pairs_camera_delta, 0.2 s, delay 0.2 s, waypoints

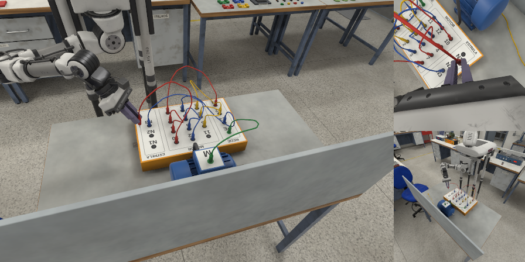R -201 -42 778, 51 65 56, -19 73 -66, 11. Base. Camera 746, 5 -67 -74

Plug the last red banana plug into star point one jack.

position x=+27 y=+57 z=+30 rotation rx=-1.8 ry=+4.1 rz=-5.7 grip=-11 | base forward=+0 left=+0 turn_left=+0.0
